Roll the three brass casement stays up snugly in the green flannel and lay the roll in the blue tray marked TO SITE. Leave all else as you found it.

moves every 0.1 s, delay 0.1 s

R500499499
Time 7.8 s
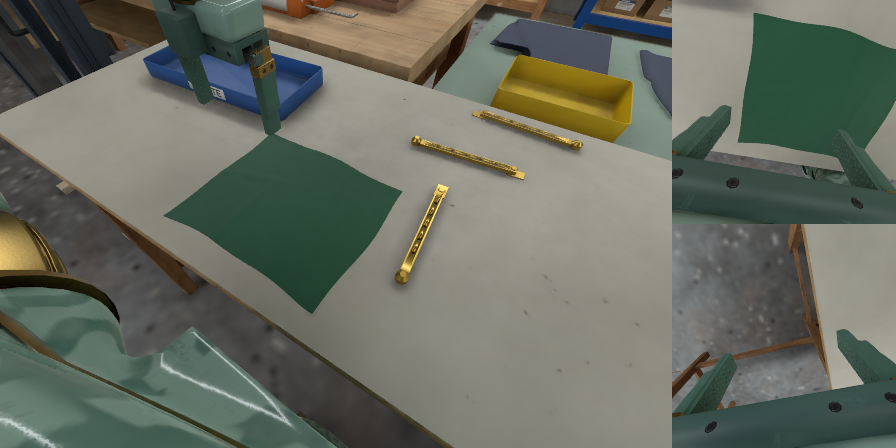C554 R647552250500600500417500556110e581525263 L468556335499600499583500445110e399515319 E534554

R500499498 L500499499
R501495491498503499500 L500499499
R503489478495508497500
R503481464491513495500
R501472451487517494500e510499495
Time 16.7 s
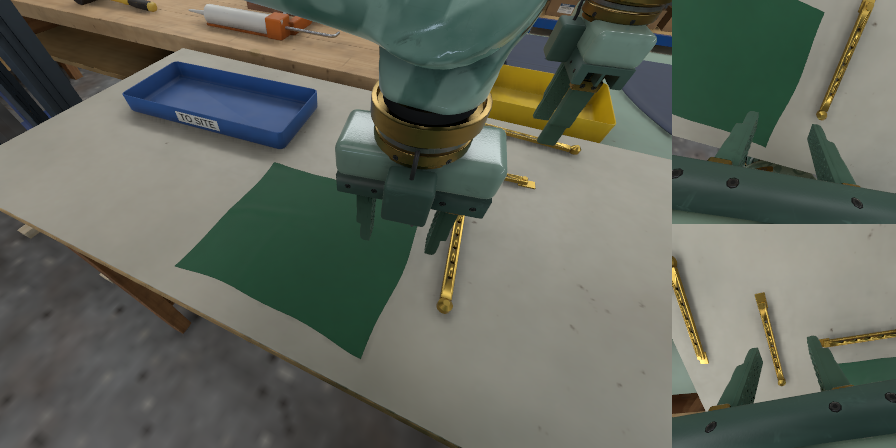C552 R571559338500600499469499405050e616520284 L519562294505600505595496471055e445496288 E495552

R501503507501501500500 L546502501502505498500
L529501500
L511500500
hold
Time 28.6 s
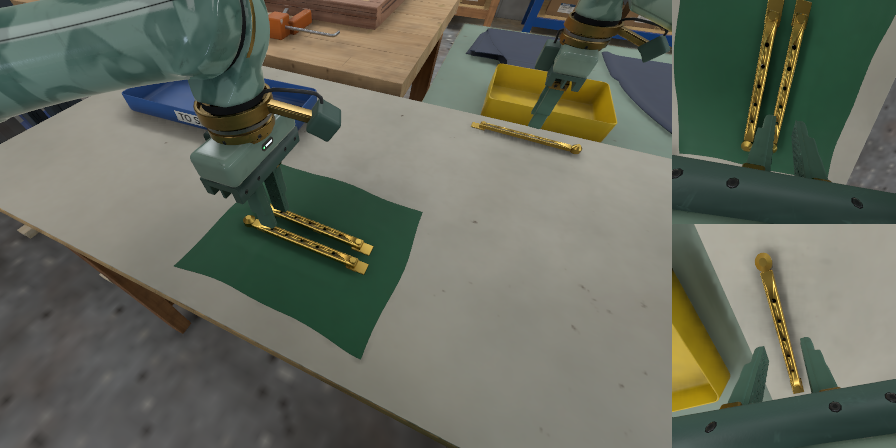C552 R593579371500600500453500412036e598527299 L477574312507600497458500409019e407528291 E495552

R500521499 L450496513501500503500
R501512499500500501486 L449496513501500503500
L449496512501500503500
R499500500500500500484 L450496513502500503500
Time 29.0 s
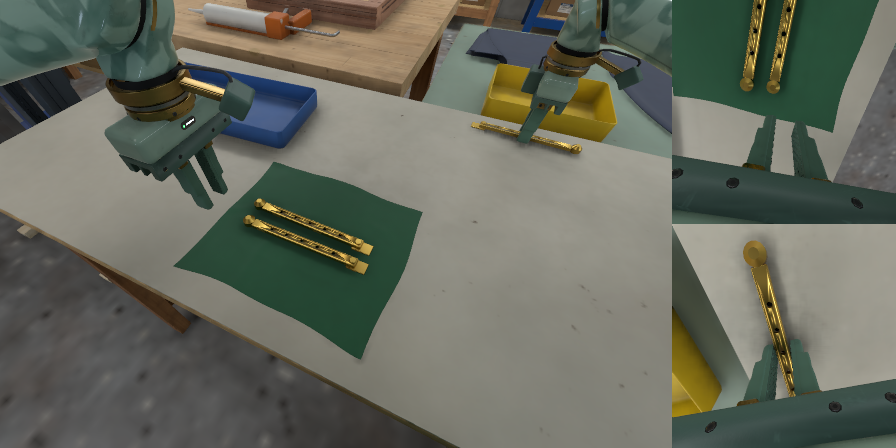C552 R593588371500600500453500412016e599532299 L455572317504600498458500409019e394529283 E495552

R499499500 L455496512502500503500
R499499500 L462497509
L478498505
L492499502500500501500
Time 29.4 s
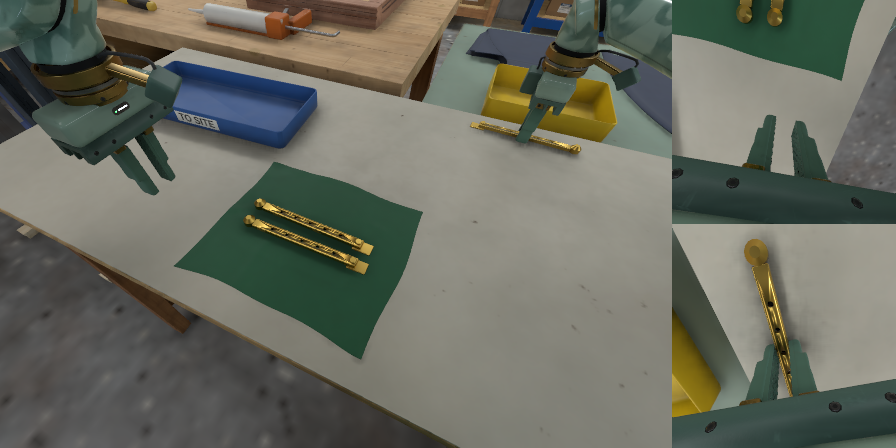C552 R592588372500600500453500412013e598533300 L438570322501600500458500409019e385529275 E495552

hold
hold
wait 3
R501498499
hold
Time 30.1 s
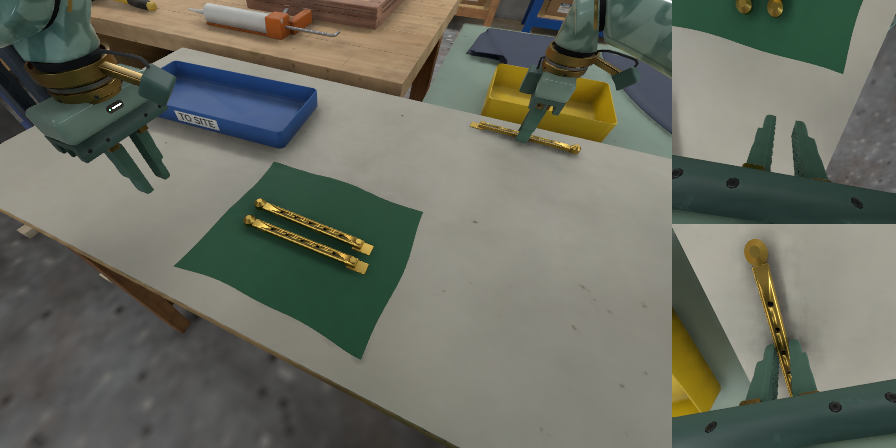C552 R592588372500600500453500412013e598533300 L437570322500600500458500409019e385529275 E495552

R500499499
hold
hold
R500483499
R500467498
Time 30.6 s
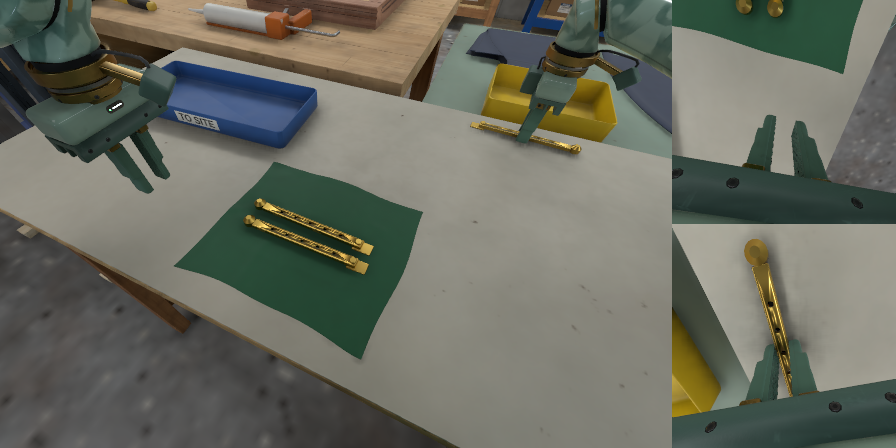C552 R592587371500600500453500412013e598533299 L437570322500600500458500409019e385529275 E495552

R496458491500498500500
R492462483500495500500
R488474472500490500500
R483487462500485500500
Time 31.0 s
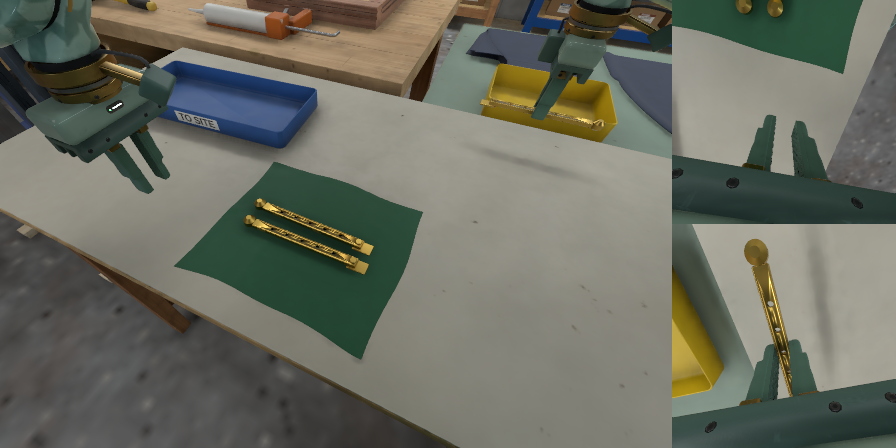C552 R590571367500600500457501410013e601525297 L437570322500600500458500409019e385529275 E495552

R480495456499483500500
R479497453499482501500
R478498453499482501500
R478498453499483500500
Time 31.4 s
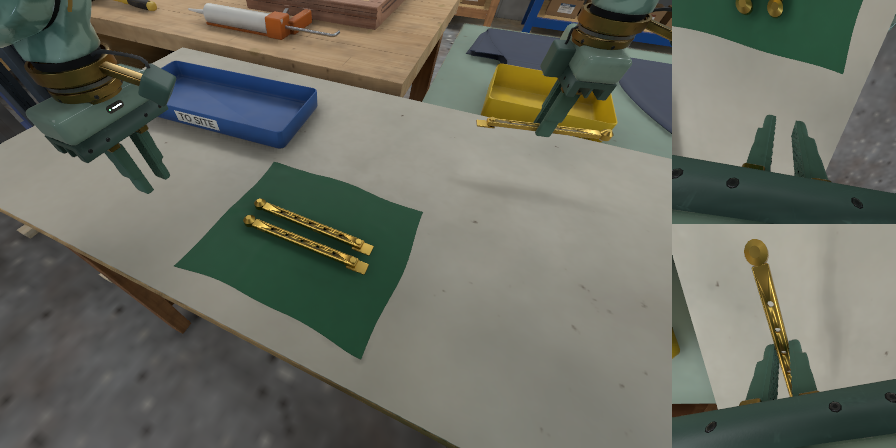C552 R582569349500600501481501402013e614524287 L437570322500600500458500409019e385529275 E495552

R479497454499483500500
R479497455499483500500
R481498458499484500500
R484499466499487500500
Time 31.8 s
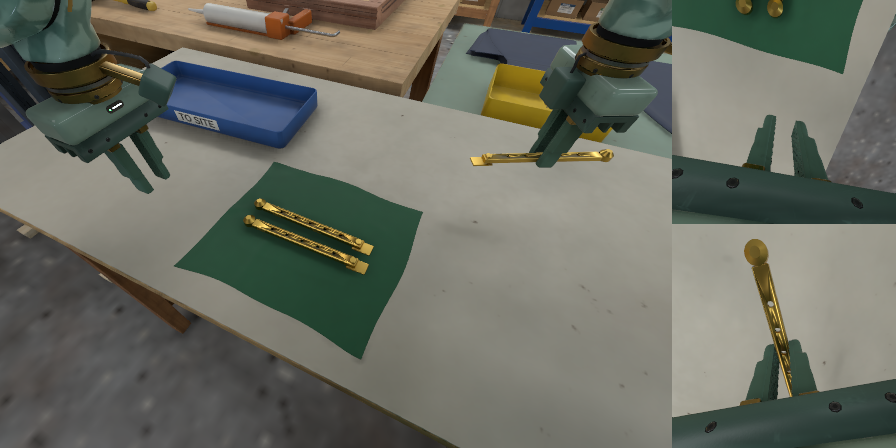C552 R573569330501600501505501400013e622524279 L437570322500600500458500409019e385529275 E495552

R490499480499492501500
R496499492
hold
hold
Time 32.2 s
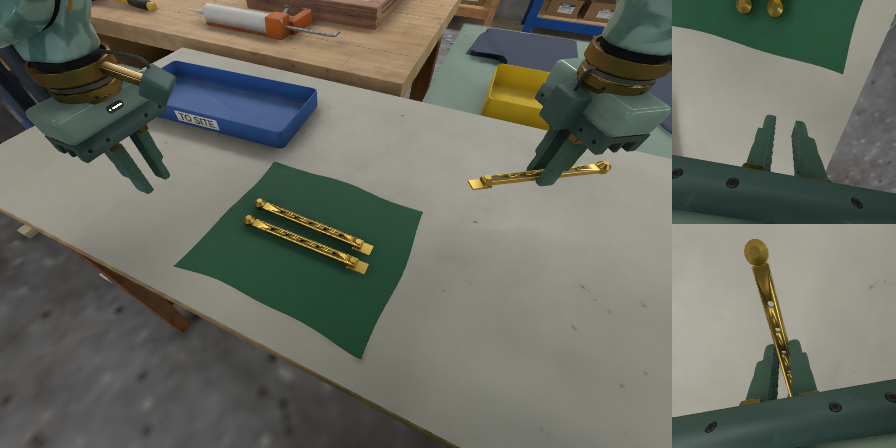C552 R570568323500600500515500401013e624525276 L437570322500600500458500409019e385529275 E495552

hold
B500504498
B501512493
B502521486
B502528480
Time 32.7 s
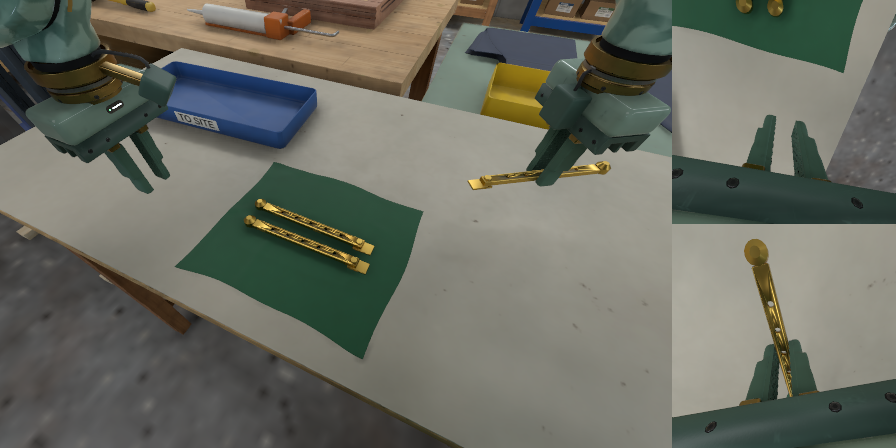C552 R569569323499600500515500401013e623525276 L437570322500600500458500409019e384529275 E495552

B503536474
B504544470
B505550465
B506556461
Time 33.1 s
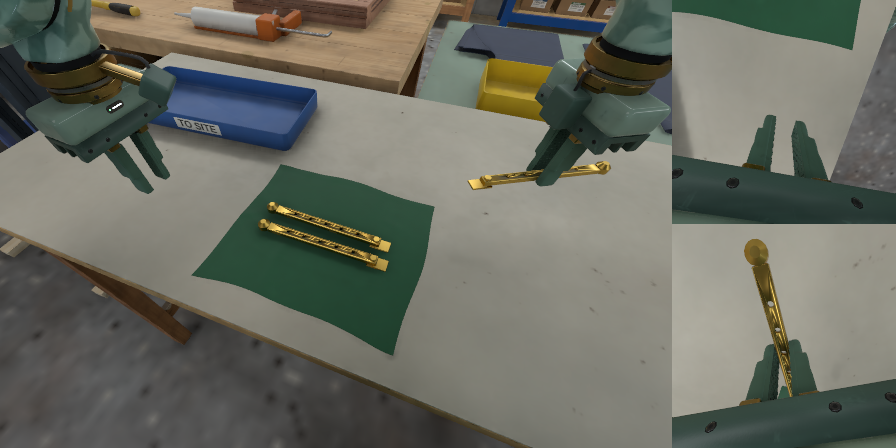C552 R569569323499600500515500401013e623525276 L437570322500600500458500409019e384529275 E495552

B506562457
B507566454
B507569452
B507570452
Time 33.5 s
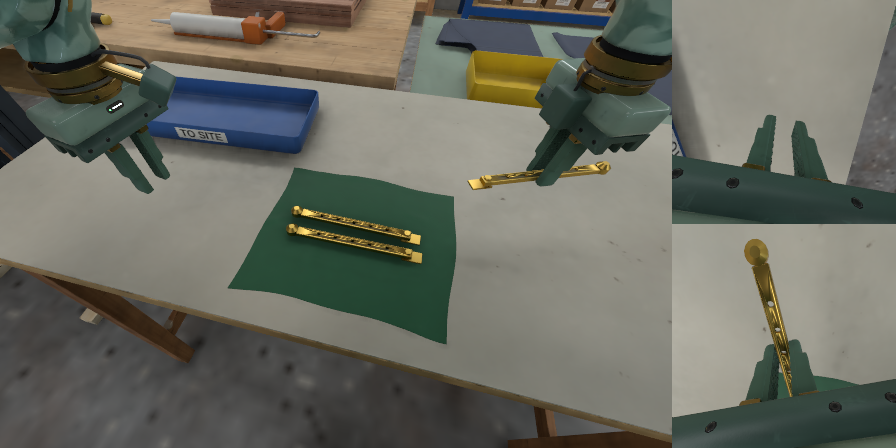C552 R570569323500600500515500401013e623525277 L437570322500600500458500409019e384529275 E495552

B508571451
B508571451
B508571450
B507568453
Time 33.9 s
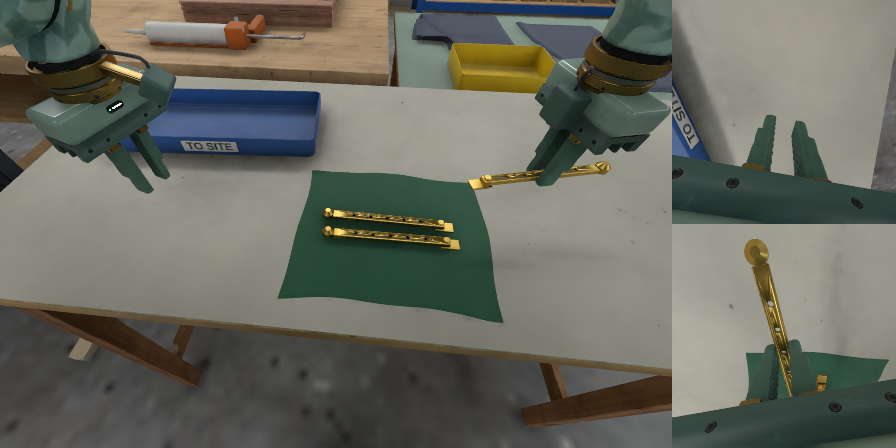C552 R570569323500600500515500401013e623525276 L437570322500600500458500409019e384529275 E495552

B507565455
B506561458
B505555462
B505549466
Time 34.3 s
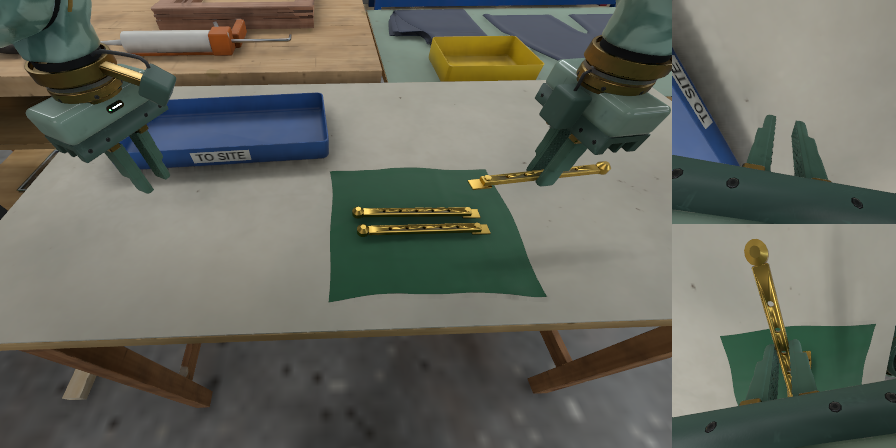C552 R570568323500600500515500401013e624525276 L437570322500600500458500409019e385529275 E495552

B504543470
B503536476
B502527481
B501519487
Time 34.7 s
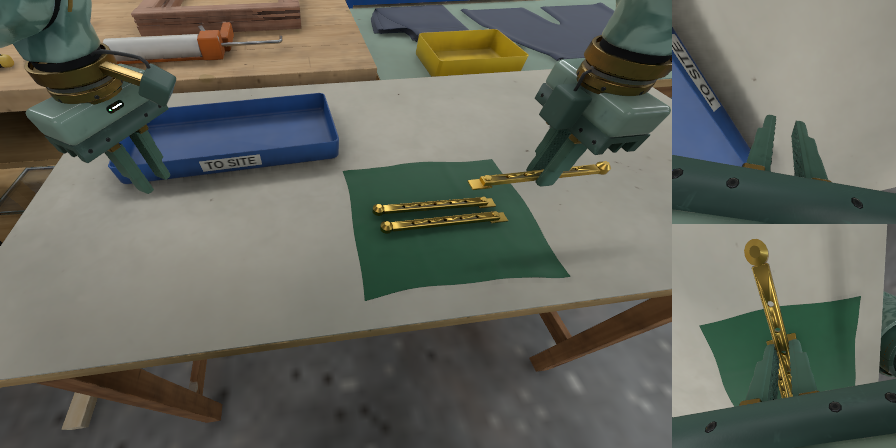C552 R570568323500600500515500401013e624525276 L437570322500600500458500409019e385529275 E495552

B501510493
hold
hold
hold
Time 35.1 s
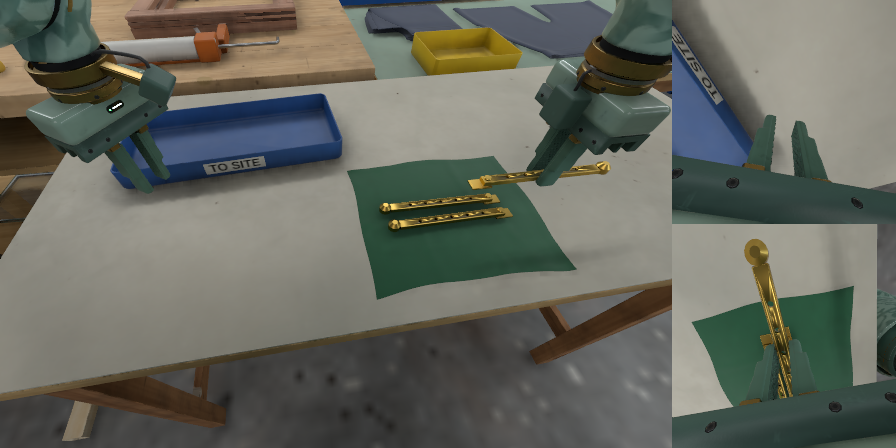C552 R570568323500600500515500401013e624525276 L437570322500600500458500409019e385529275 E495552

hold
hold
hold
R487503493
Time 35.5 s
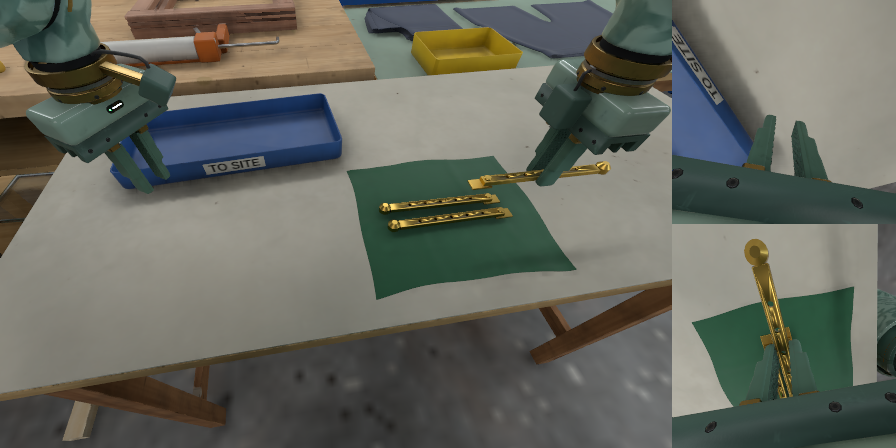C552 R570569323500600500515500401013e624525276 L437570322500600500458500409019e385529275 E495552

R474507486
R464511482
R462512481
R463513481
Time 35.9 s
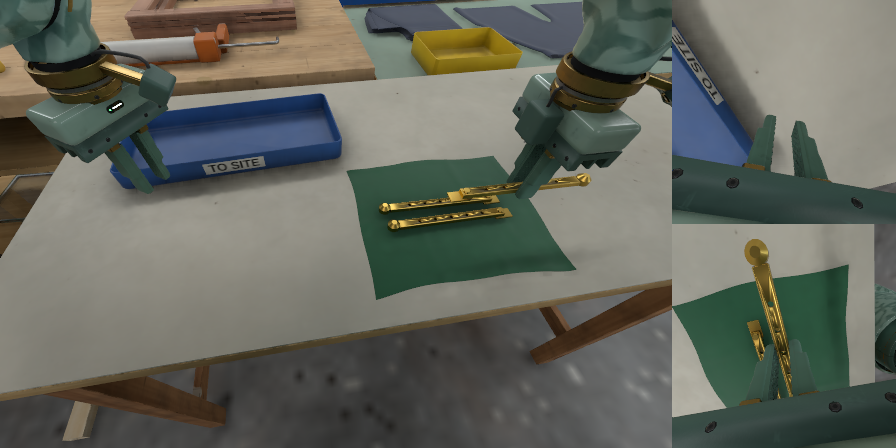C552 R560572319500600500515500401013e621526280 L437570322500600500458500409019e385529275 E495552

R466514482
R474516487
R483518491
R492520495
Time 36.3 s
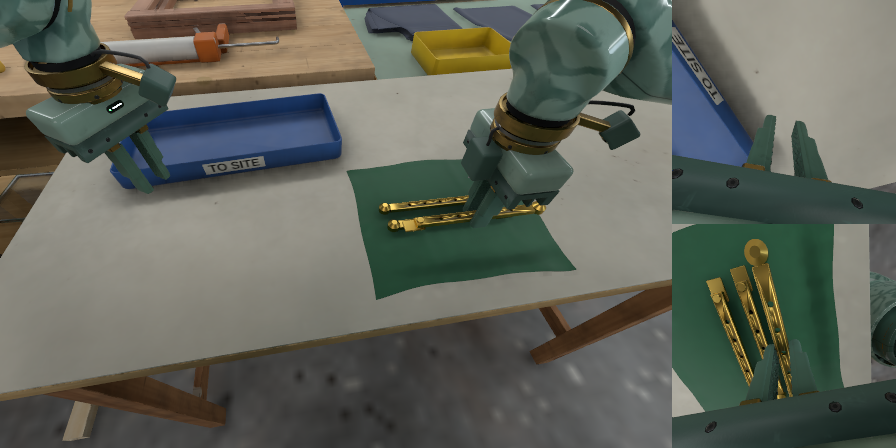C552 R547578312500600500515500401013e614529288 L437570322500600500458500409019e385529275 E495552

R498519499
R499512506
R498504513
R497501516
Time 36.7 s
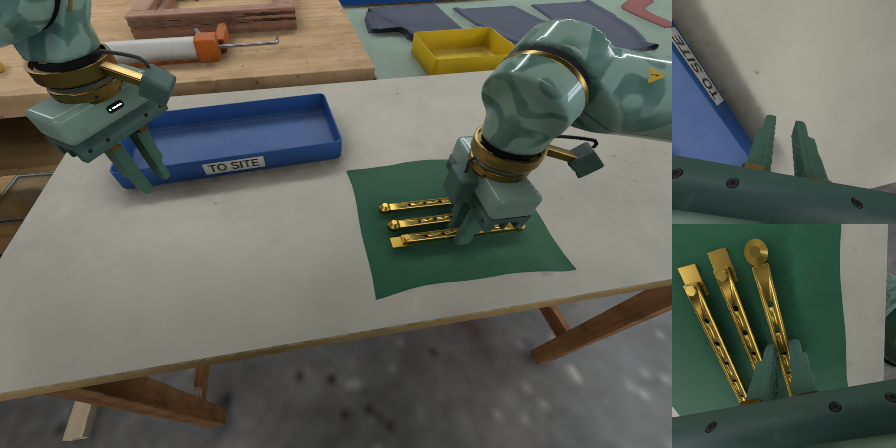C552 R544586312500600500515500401013e613533289 L437570322500600500458500409019e385529275 E495552

R498499515
R499491508
R500483503
R499486507
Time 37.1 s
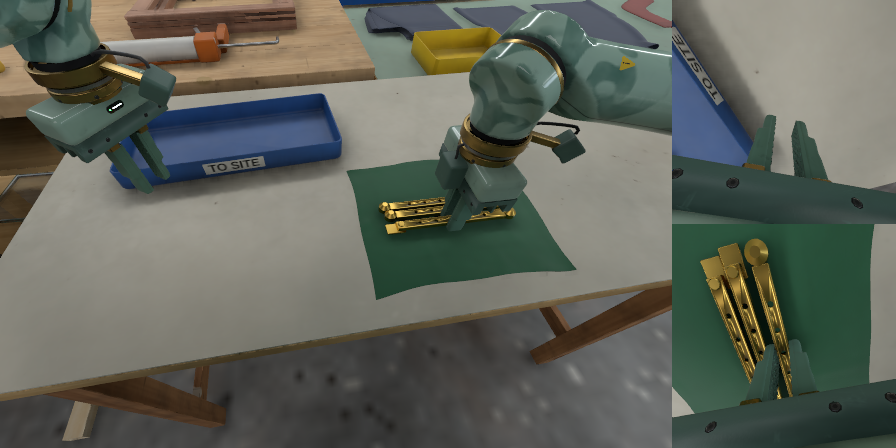C552 R543585318500600499515499401013e611533291 L437570322500600500458500409019e385529275 E495552

R498494514
R497498518
R497499517
R499502510
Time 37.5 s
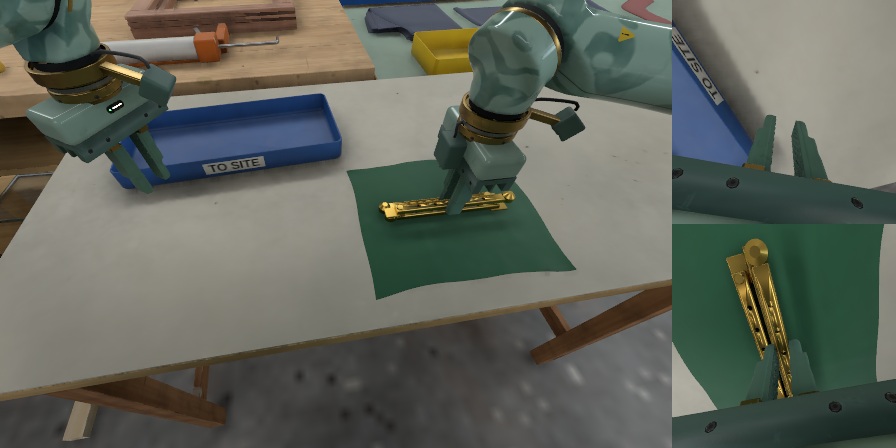C552 R543582323500600499515499401013e608531293 L437570322500600500458500409019e385529275 E495552

R500505503
R500504499
R500501499500500500510
R500499499500500500506
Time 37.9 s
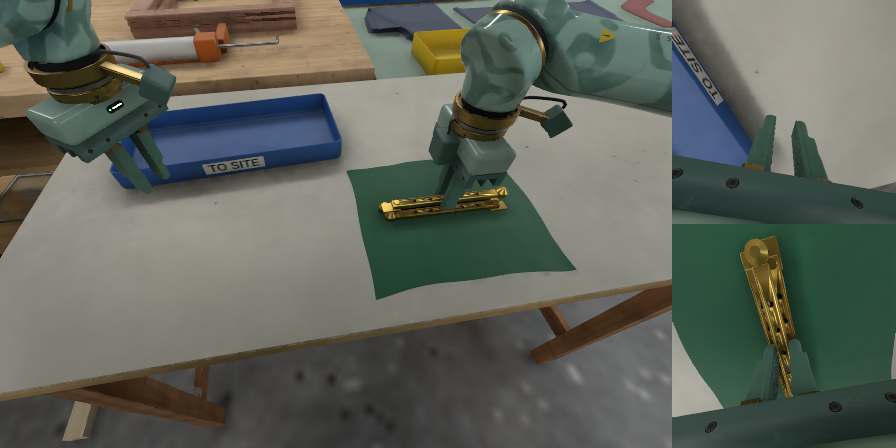C552 R542583326500600500515500401013e607532294 L437570322500600500458500409019e385529275 E495552

hold
hold
hold
hold
R501485500 L518501505500496500500
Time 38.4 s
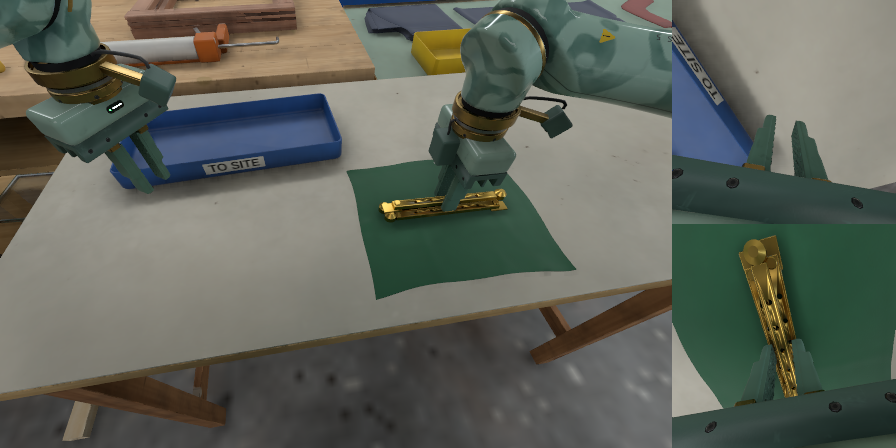C552 R542583326500600500515500401019e607532294 L437570322500600500458500409019e385529275 E495552

R503471503 L537502511500492500500
R514474514 L548503514500489500500
R525487525 L550503514500488500500
R531496533 L552504515500488500500
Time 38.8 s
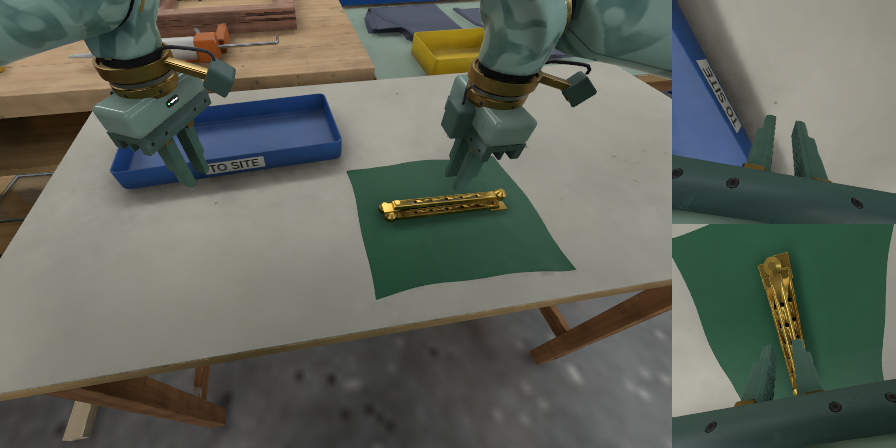C552 R546575330500600500515500401019e608527293 L452572327500600500469500405019e394528283 E495552

R533501535 L552504515500488500500
R534504536 L553504515501488499500
R533504535 L552503515501488499500
R528504530501500499500 L551503515501488500500
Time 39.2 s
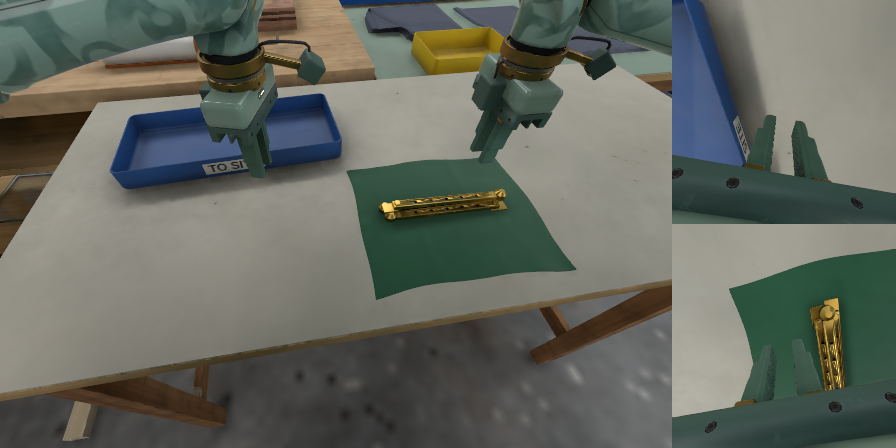C552 R560575345499600499515499401019e609526292 L474573334500600499486499401019e412525293 E495552

R523503525 L552503515501488500500
R514502514 L552504515501488499500
L552504515501489499500
L547504514501490499500
